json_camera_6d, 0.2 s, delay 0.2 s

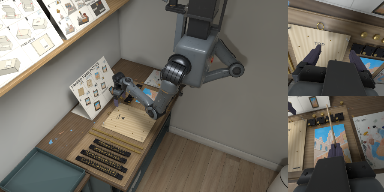R 139 -51 1924, -69 26 67, 43 -61 67, 5. L -175 32 1833, -2 74 68, 43 -61 67, 94. Base. Camera 1370, 2 -74 -68
{"right": {"position": [0.139, -0.051, 1.924], "rotation": [-0.583, -0.751, -0.309, 0.427, -0.607, 0.670], "gripper": 0.005}, "left": {"position": [-0.175, 0.032, 1.833], "rotation": [-0.904, -0.301, 0.302, 0.426, -0.606, 0.672], "gripper": 0.094}, "base": [0.000, 0.000, 0.000]}

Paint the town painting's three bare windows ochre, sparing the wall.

{"right": {"position": [0.094, -0.052, 1.952], "rotation": [-0.583, -0.751, -0.309, 0.426, -0.607, 0.671], "gripper": 0.000}, "left": {"position": [-0.175, 0.032, 1.833], "rotation": [-0.904, -0.302, 0.302, 0.427, -0.606, 0.672], "gripper": 0.094}, "base": [0.000, 0.000, 0.000]}
